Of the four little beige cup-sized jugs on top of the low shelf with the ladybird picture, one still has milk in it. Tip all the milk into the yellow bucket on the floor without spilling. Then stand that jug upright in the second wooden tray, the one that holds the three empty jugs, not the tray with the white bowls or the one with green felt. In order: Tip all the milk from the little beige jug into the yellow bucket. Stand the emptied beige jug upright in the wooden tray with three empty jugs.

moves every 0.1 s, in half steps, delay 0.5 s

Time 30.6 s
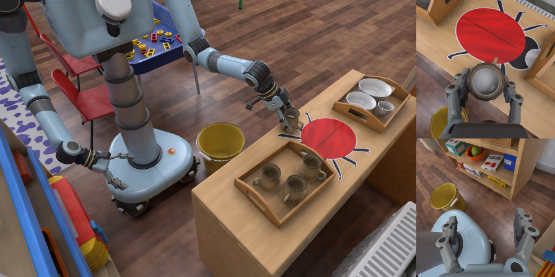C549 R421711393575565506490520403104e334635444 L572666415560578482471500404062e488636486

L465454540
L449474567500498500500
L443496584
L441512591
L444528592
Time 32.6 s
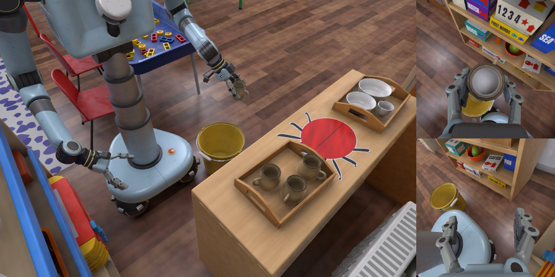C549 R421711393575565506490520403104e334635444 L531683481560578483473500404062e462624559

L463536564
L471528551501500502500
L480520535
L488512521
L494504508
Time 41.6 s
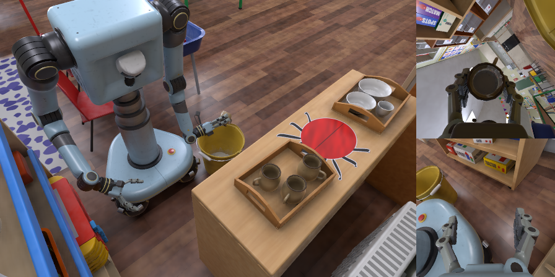C549 R421757393575566506490520403104e335678443 L522752511587478544483569570062e457689506

hold
hold
hold
hold
hold
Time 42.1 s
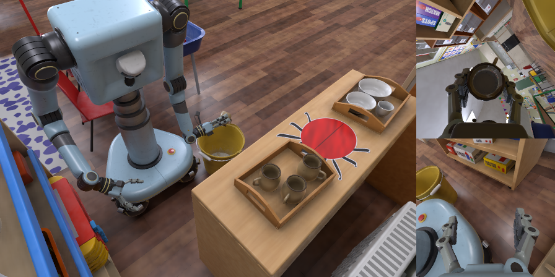C549 R421757393575566506490520403104e335678443 L522752512587478544483569570062e458689506

hold
hold
hold
hold
hold
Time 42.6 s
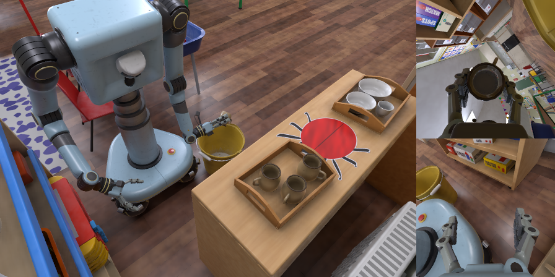C549 R421757393575566506490520403104e335678443 L522752512587478544483569570062e458689506

L501496502496500501500
L501494504491498503500
L498488507483494506500
L499482509476490511500
L498478511469488513500
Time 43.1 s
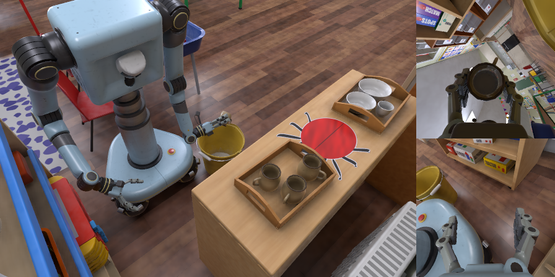C549 R421757393575566506490520403104e335678443 L522752512587478544483569570062e458689506

L498476513465488515500
L500474513463488515500
L503470509462488513500
L506466504462488513500
L509462495460488514500
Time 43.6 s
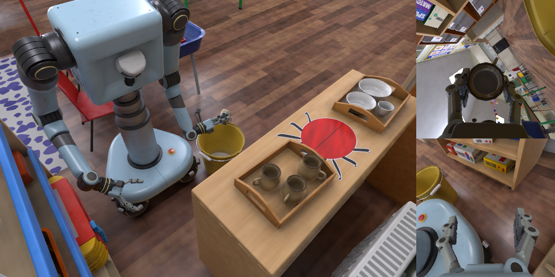C549 R421757393575565506490520403104e335678443 L522749514585491551474578557062e450686515

L520452474460492514500
L533444454462496512500
L541440437465498508500
L544438427470502506500
L547438424472504506500
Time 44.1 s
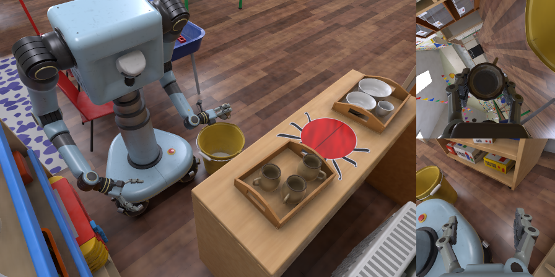C549 R421757393575565506490520403104e335678442 L522741516577527558455587520062e439677532

L547438424472504504500
L547438424472504504500
L547438422472504504500
L547438422472504506500
L547438424470502506500
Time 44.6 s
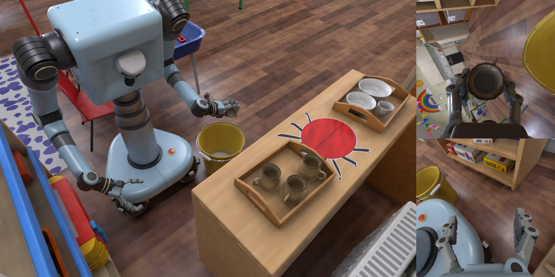C549 R421757393575566506490520403104e335678443 L532726499573551546447584492062e444678535

L545436424470504506500
L543434423470504504500
L539430425468504505500
L538428427464504506500
L535422430463504509500
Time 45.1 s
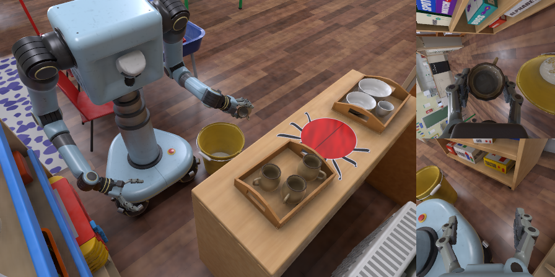C549 R421757393575566506490520403104e334678443 L543711480572563530442578475062e456682530

L530416434463506509500
L525410438458506508500
L520408442457506509500
L512404445455506510500
L508400446455506510500
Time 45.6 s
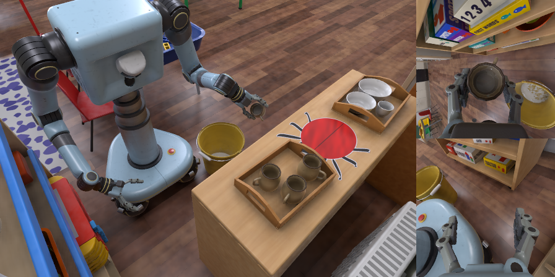C549 R421757393575566506490520403104e334678443 L554693460568573507437564456062e480685523

L503404442455506512500
L501414430460506512500
R500500500 L498432416469504513500
L494450405479502512500
L489470398489502510500
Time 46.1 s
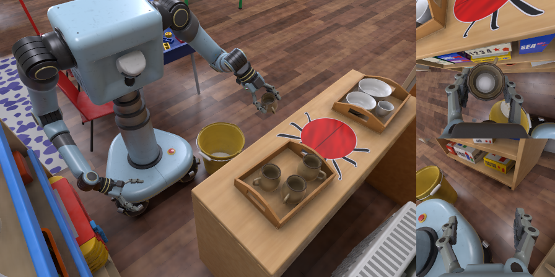C549 R421757393575566506490520403104e335678443 L558669445562575475430539440062e512671525

L483484393495502510500
L481492392500500511500
L481496392501500510500
L481496394501500510500
L483496400501500510500
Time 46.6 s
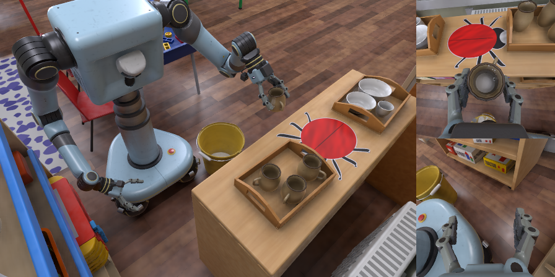C549 R421757393575566506490520403104e335678443 L558650421551571452424512436062e519671498

L484498412501502508500
L487498428500502506500
L491500452499500504500
L496500472
hold
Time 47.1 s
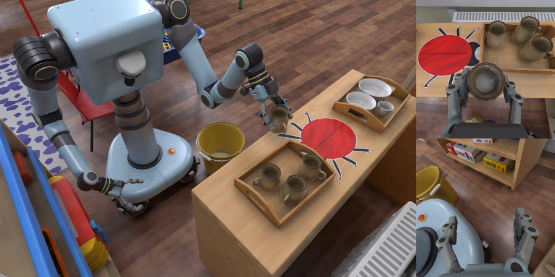C549 R421757393575566506490520403104e335678443 L554648395543576452423504437062e503672462

L499500498
hold
L500500500501500502500
hold
hold
